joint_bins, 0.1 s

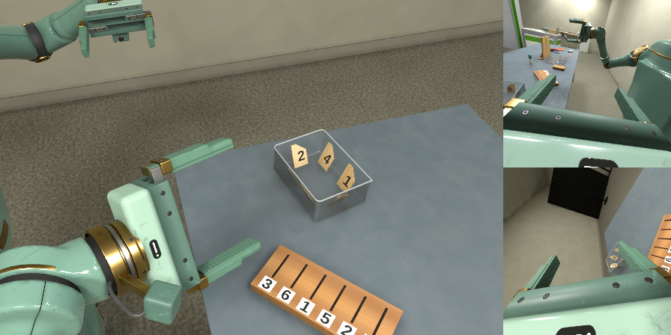R joints 44 49 4 127 -138 70 52, 568 -279 350, 88 46 -11, 15 -49 -86, 110. L joints 33 54 -1 119 -67 79 -75, 427 193 287, 4 -100 -7, -100 -4 -3, 110. Torso joints 233. Camera 526 -594 716, 13 69 -71, 98 -19 0

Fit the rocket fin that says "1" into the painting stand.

144 122 116 118 120 135 157 255 129 128 128 128 128 128 129 255 127
